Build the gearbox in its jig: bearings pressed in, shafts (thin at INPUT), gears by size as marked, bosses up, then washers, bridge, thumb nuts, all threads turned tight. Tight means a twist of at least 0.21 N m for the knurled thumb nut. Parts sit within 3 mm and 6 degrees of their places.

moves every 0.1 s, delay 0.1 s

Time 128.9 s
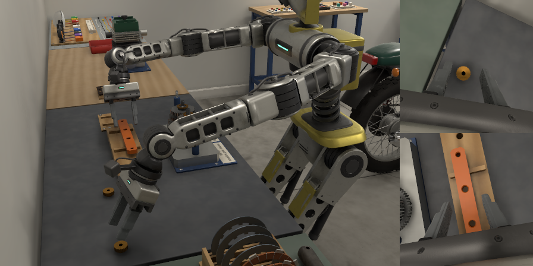C525 R439643571514587452404500472052e489594640 L451647445455587478456500590048e542587484

R500522500
R500517500
R500511500
R500507500
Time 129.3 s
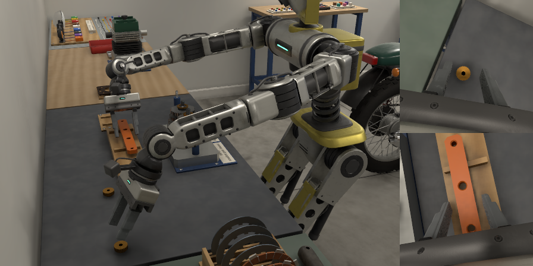C525 R439651571514587452404500472052e490597639 L451647445455587478456500590048e542587484

hold
hold
R500499500500500500460
R499500500500500500460
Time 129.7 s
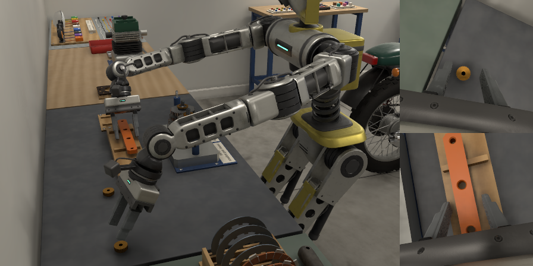C525 R439651571514587452404500472037e490598639 L451647445455587478456500590048e542587484

R499500500500500500463
hold
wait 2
R502489500
R504477500
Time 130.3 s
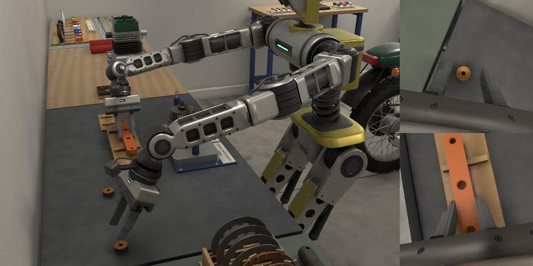C525 R439651571514587452404500472030e490597639 L451647445455587478456500590048e542587484

R513465500
R524462499
R533462499
R538465499
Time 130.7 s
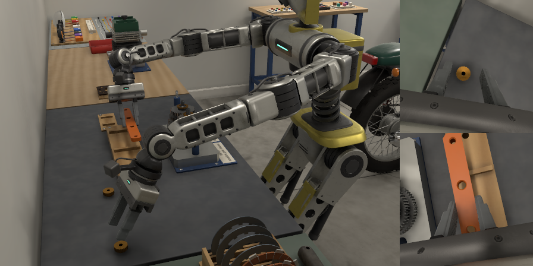C525 R446637571514587452404500472030e489592650 L451647445455587478456500590048e542587484

R541468499
R542470498
R543472498
R544475498
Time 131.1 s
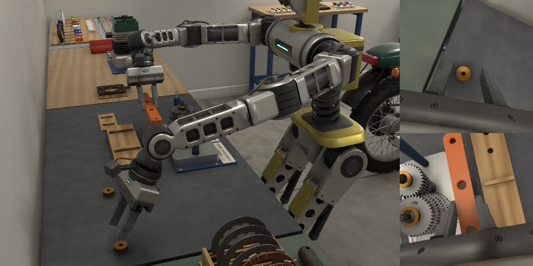C525 R463624570514587452404500472030e490587660 L451647445455587478456500590048e542587484

R545482498
R544490498
R536498498e501496508
R526502499
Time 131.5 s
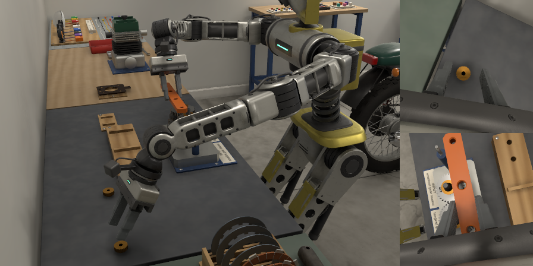C525 R482618569514587452404500472030e490585665 L451647445455587478456500590048e542587484

R514502500
hold
R500500500
hold
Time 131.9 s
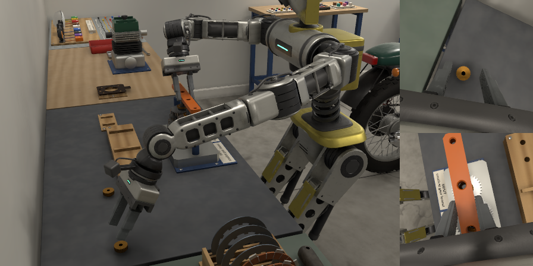C525 R487619569514587452404500472030e491585665 L451647445455587478456500590048e542587484

R500500499 L500502500
R500503499 L500511500
R499507499 L500520500
R499508500 L501524500
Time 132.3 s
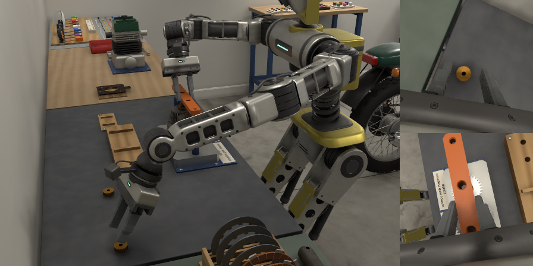C525 R487621569514587452404500472030e491585665 L451652445455587478456500590048e541589485

R500507500 L500521500
R500506500 L500514500
R500506500 L500508500
R500507500
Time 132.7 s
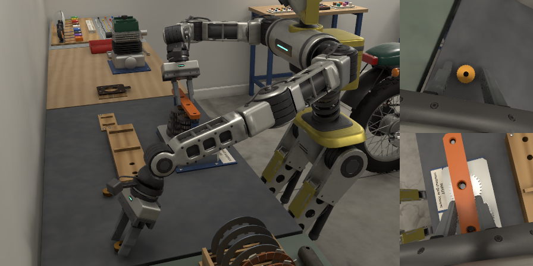C525 R486624569514587452404500472030e491587665 L451658445455586478456500590048e540593487

R500507500 L500501501500500500460
R500506500 L500500500500500500460
R500505501 L500500500500500500460
R500504501 L500500500500500500490
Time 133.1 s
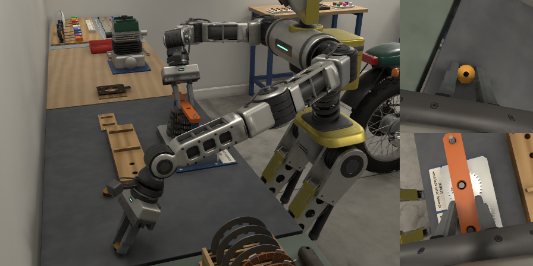C525 R486627569514587452404500472030e491588666 L451659445455586478456500590027e540594487

R500503500500499500514 L500500500500500500490
L500500500500500500490
R500501500500500500500
hold
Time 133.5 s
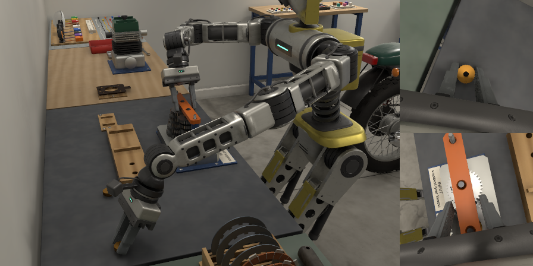C525 R486627569514587452404500471044e491589666 L451659445455586478456500590027e540594487

hold
hold
R499488503500501500500 L501488505
R498477508500504500500 L502476511
R495472518500512500500 L505470524500501500500
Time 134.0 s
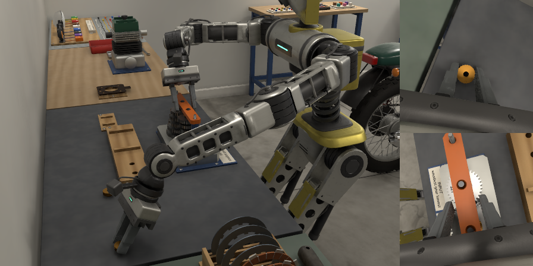C525 R486624569514587452404500473044e491587667 L451656447455586478456500590027e542589484

R492475529500520500500 L508473537
R488481538500526500500 L509477547500501500500
R487488542500529500500 L510481552500502500500
R486494544500531499500 L510485554
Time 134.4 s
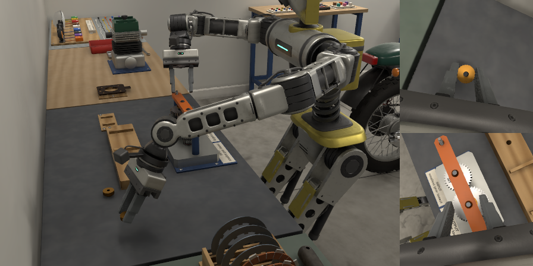C525 R482615583498587450400500503044e497582682 L455645463454586478457500590027e550578478

R486497545500531500500e523493538 L510487553501502499500e506482499
R486499546500531500500e524494535 L510487554501502499500e501484502
R486500546500530500500 L510487554501502500500e497486504
R486501547500530499500 L510488554500502500500
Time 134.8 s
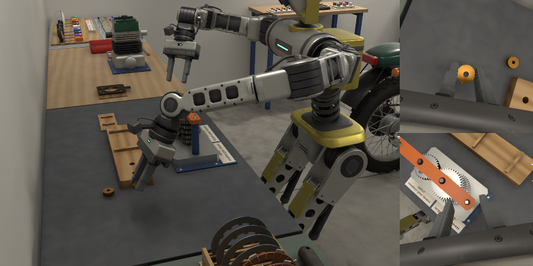C525 R477613602476586455412500547044e508580697 L460639485454587480460500592027e552571478

R486500547501531499500 L509488553500502500500
R487499547501531500500 L509487553500502500500
R487499547500530500500 L509486553501502499500
R488500548500529500500 L510486553500502499500e486485515
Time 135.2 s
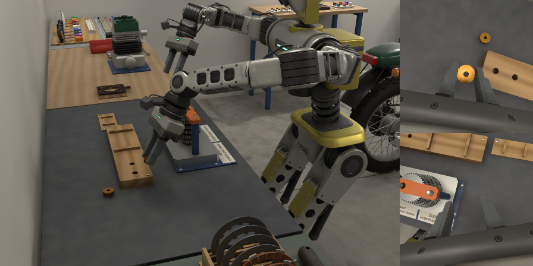C525 R471613622460586470441500581044e518581706 L464633508453586481462500593027e548567482

R488500547500527500500 L510486553500502500500e484484518
R491500539501519500500 L510486553500502500500e484485519
R493500529501510500500 L510485553501502500500
R496500516500504500500 L510485552500502500500
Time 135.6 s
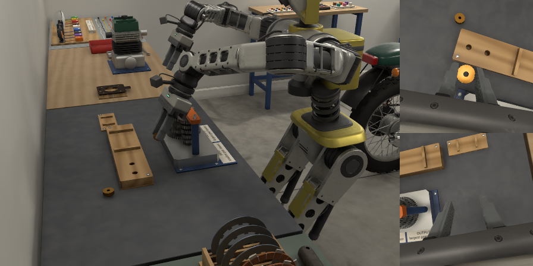C525 R467613640452586485471500596044e526581712 L469627530453586482465500594027e541561490

L511485552500502500500
R500500500 L511485552
L511485552501502500500e483486533
L511485553500502500500e485485535
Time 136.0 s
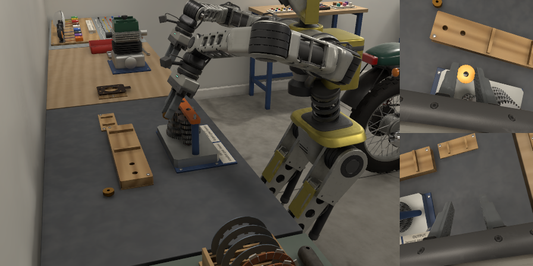C525 R467613643452586486473501596044e527582712 L474621552453586483467500594027e534555502

L511486553500502500500e485488537
L510490553500502500500e485492539
L510492553500502500500e487493541
L510496553500502500500e488497543
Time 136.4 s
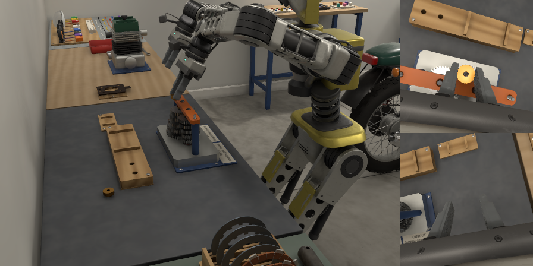C525 R467613643452586486473500596044e527582712 L479616575452586485470500595027e528551519

L508500552e489500543
L506504543501501500500e492502536
L504506531
L502504517
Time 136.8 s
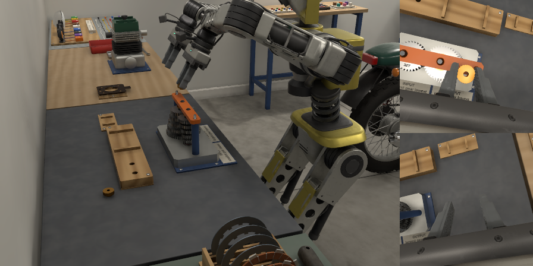C525 R467613643452586486472500596044e527582712 L482616595452587486472500596027e525552535

hold
hold
hold
L494501498
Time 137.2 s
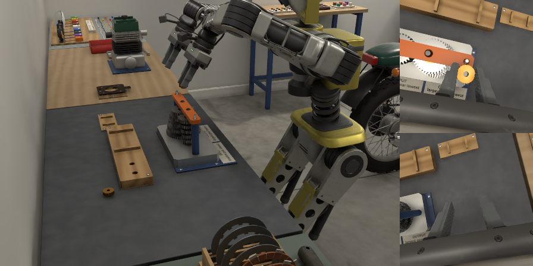C525 R467613643452586486472500596044e527582712 L483617597452587486472500596027e524552537

L489501496
L486501495
L488501496
L493503498
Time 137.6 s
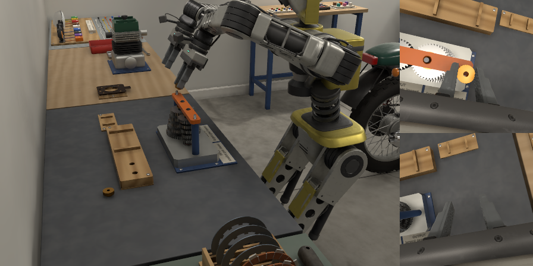C525 R467613643452586486472500596044e527582712 L478617596452587486472500596027e524553536

L498505499
L500506500
L500506500
L500505500
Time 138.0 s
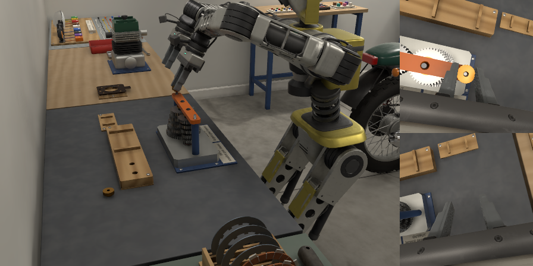C525 R467613643452586486472500596044e527582712 L477619596452587486472500596027e523555536

L500503500
L500502500
L500502500500500500513
hold
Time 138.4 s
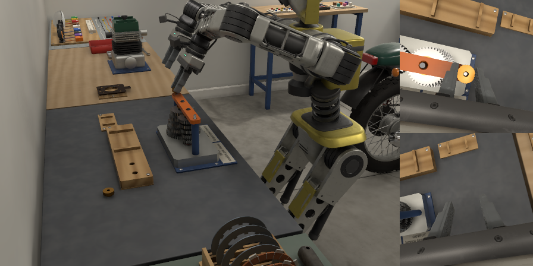C525 R467613643452586486472500596044e527582712 L477620596452587486472500596028e523555536

hold
L500500500
hold
hold
R502499489501498499500 L498489496
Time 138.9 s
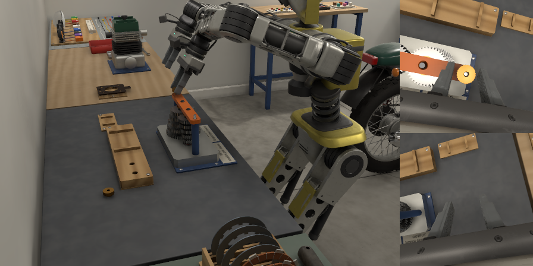C525 R467613643452586486472500596044e527582712 L477621596452587486472500596040e523555536

R505498477501494498500 L494479490
R507498470502485495500 L486480477
R508499469504478492500 L480489464
R509499469505474490500e476492480 L478500456
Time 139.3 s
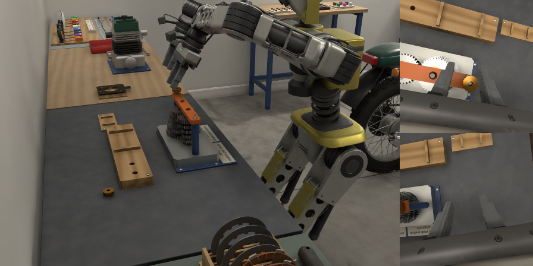C525 R469613632461590480454500589044e518580707 L472614587452587486472500596040e525553529

R509499469506472491504 L479509453
R509498471507472492500 L480515453
R509499471508473492500 L480518453500500500508
R509499472509473493500 L481520453
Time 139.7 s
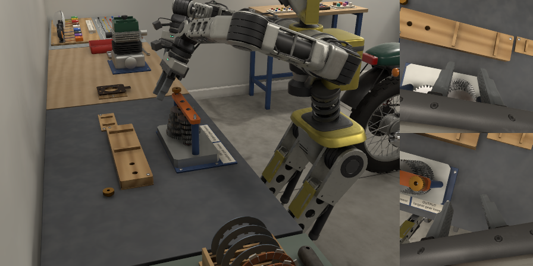C525 R473612619482596478423500564048e507577696 L463619567452587486472500596040e527558515

R509498472509472494500 L481520453
R508498473510472496500 L481519454
R507498473510473497500 L481520454e507512480
R506499474510474497500 L481520453
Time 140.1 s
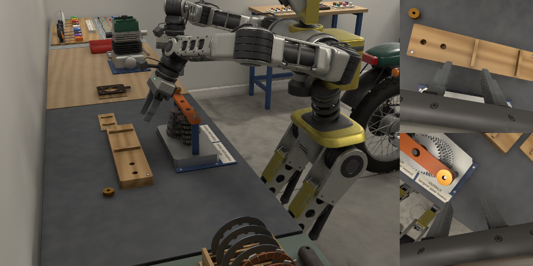C525 R476611607496599489404500528048e497575681 L454628547452587486472500596048e529564504

R506498475510475498500 L481520454
R506498477508481499500 L480520454499501500500
R504498480505489500500 L481520454
R502499488502495501500 L481520454
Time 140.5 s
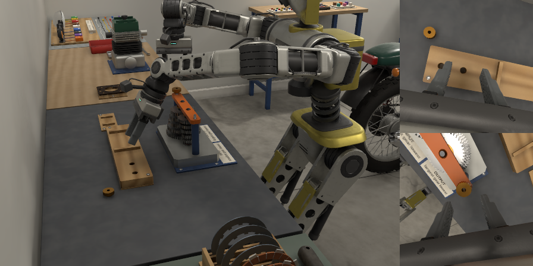C525 R478611597501600500400501500048e492572666 L445637528452587486473500596048e531571498

L481519454
L481519455
L482518457
L485515465
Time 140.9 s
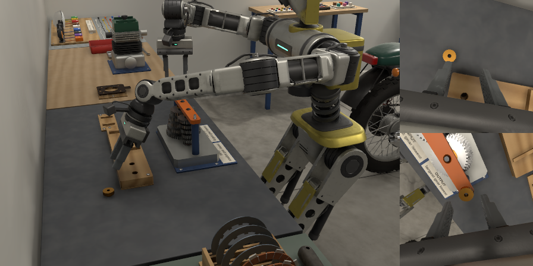C525 R478610596500600500400500498048e492572665 L437645509452587486473500596048e531580497

L489511475
L495505487
L498501496
hold
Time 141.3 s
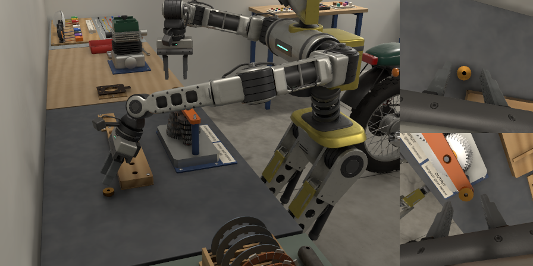C525 R478610596500600500400500498048e492572665 L434648502452587486473500596048e530583498

hold
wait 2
L500502500498500497500
L500505500496500494500
L500513501495500495500
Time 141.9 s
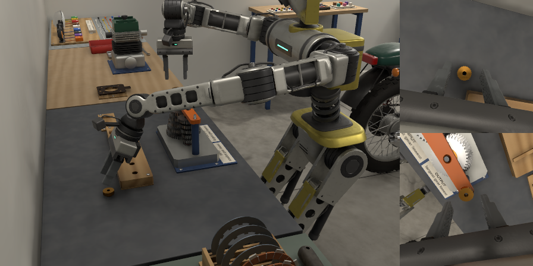C525 R478610596500600500400500499048e492572665 L434648502454588484473503596048e528584500

L500519501496500496500
R500500499 L500520500
L500516500
L500511500
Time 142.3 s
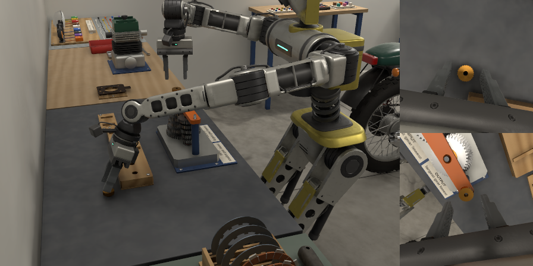C525 R478610596500600500400500499048e492572665 L434656502459589480473509596048e526588504

L500507500
hold
hold
L500500500500500500460
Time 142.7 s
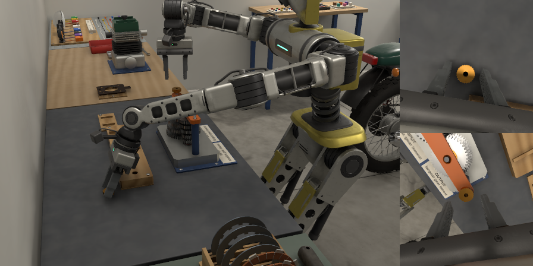C525 R478610596500600500400500499048e492572665 L434658502459589480473509596048e526589505

L500500500500500500460
L500500500500500500460
L501500500500500500490
L501500500500500500490
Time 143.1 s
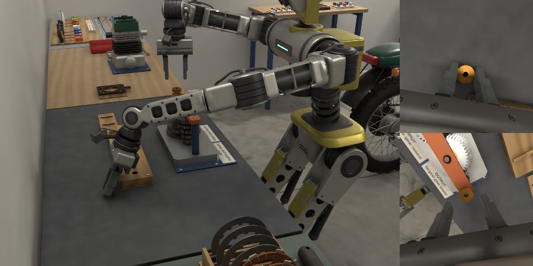C525 R478610596500600500400500499048e492572665 L434658502459589480473509596027e526589504

L500501499500500500490
hold
L500501500
hold
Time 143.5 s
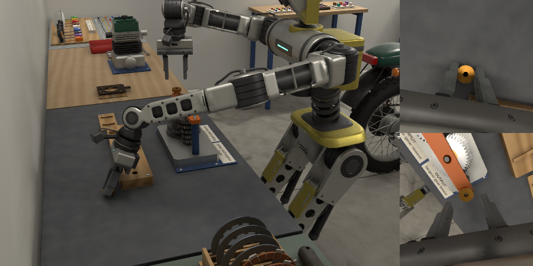C525 R478610596500600500400500499048e492572665 L434658502458589481473508596027e526589504

hold
hold
L502488501
L506475504
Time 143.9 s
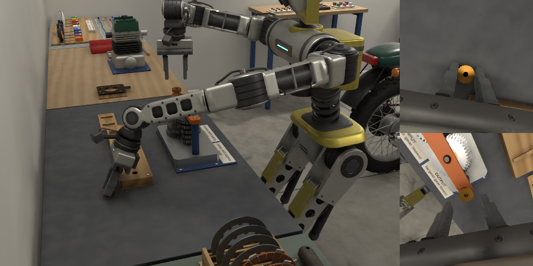C525 R478611596500600500400500499048e492572665 L435657502459589480473509596027e526588504

L516464511
L526463519501500501500e519463476
L533464523e522465476
L537468525502500501500e522470479
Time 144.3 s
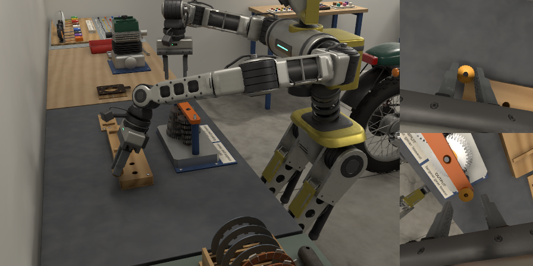C525 R478610596500600500400500499048e492572665 L444642509457588481473508596027e533574494

L539471527502500501500
L540473527501499501500
L540474528501499501500
L539473528502500501500
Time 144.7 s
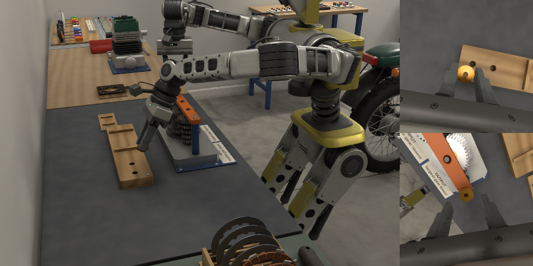C525 R478610596500600500400500499048e492572665 L461630520455588482472505596027e542565487

L539473528502500501500
L539473529502500501500e515481496
L540475530502500501500e513481499
L540478530501500501500e510483501
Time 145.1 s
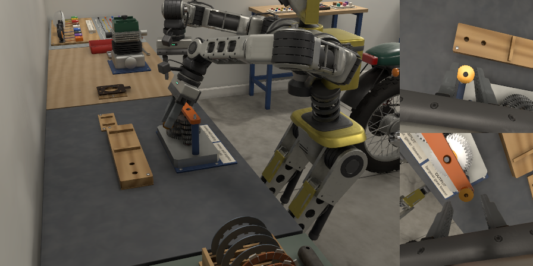C525 R478611596500600500400500499048e492572665 L478619531454587485472502596027e549557485

L541487531501500501500e506486503
L540495531501500501500e501488505
L533502525501500501500e498492506
L523506518
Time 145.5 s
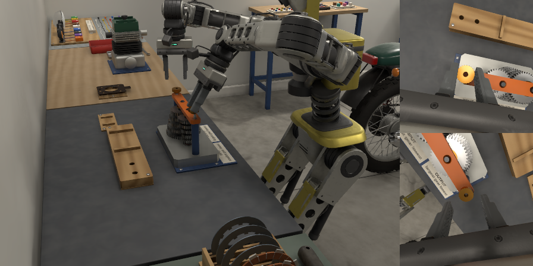C525 R478610596500600500400500499048e492572665 L495616543452586485472500596027e550552487

L512506510
hold
hold
hold
L494500498
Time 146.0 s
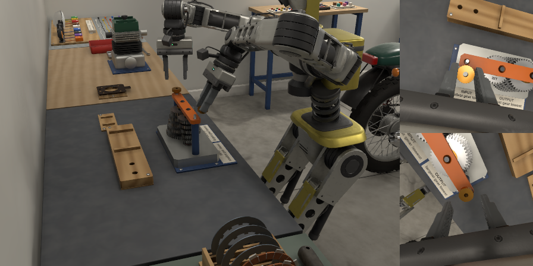C525 R478610596500600500400500499048e492572665 L498617545452587486472500596027e549552488

L488501496
L486501496
L488501496
L493502498
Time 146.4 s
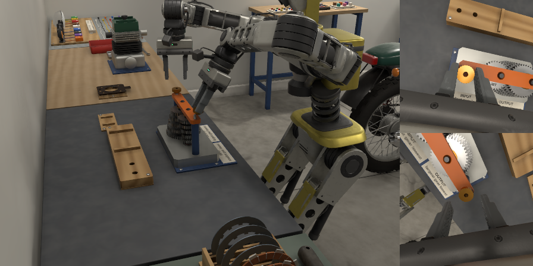C525 R478610596500600500400500499048e492572665 L493618544452587486472500596027e548553488

L497502499
L500503500
L500504500
L500505500
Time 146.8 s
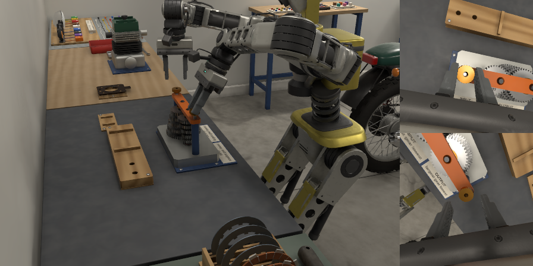C525 R478610596500600500400500499048e492572665 L492619544452587486472500596027e547554488

L500504500
L500503500
L500503500501500500513
hold
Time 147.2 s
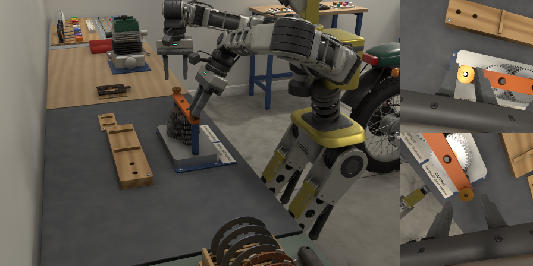C525 R478610596500600500400500499048e492572665 L492620544452586486472500596027e547554488

hold
hold
L500499500
hold
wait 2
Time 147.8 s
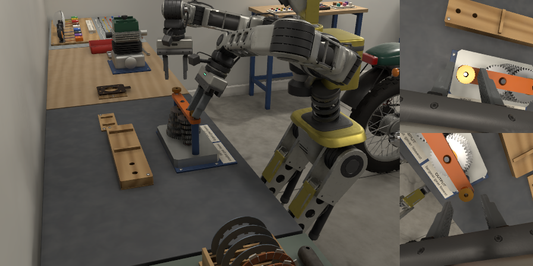C525 R478610596500600500400500499048e492572665 L492620544452587486472500596040e547555488

L500496501500504498500
L501492501501509495500
L502491502502516491500
L502493502502521488508
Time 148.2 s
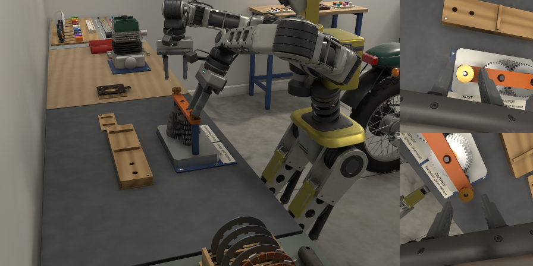C525 R478610596500600500400500499048e492572665 L492618544457590493485500599040e550555485

L502494503501523487500
L502494502500523488500e501501499
L502495501498524488500
L502495501497524488500
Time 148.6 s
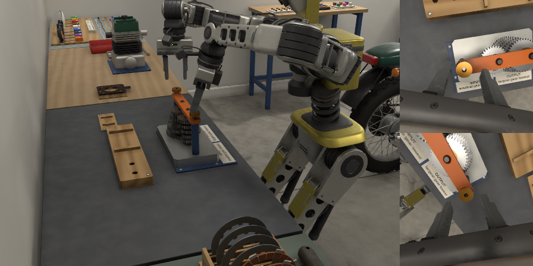C525 R478610596500600500400500499048e492572665 L493615545474596505518500598048e550556484

L502496500497521489500
L501496499497518491500
L500495499496519491500
L500494499495521490500
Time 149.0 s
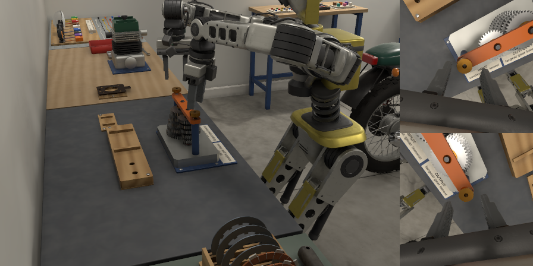C525 R478610596500600500400500499048e492572665 L494613545490599505546500589048e546557487

L500494498495518491500
L499495498496513494500
L499497499497507497500
hold
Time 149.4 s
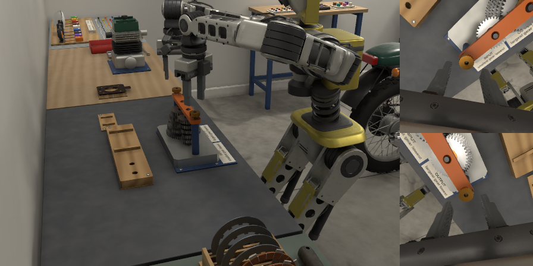C525 R478610596500600500400500499048e492572665 L493611544500600500563500578048e542556491

hold
hold
R500511500 L501511500
R500522501e500507505 L501521500
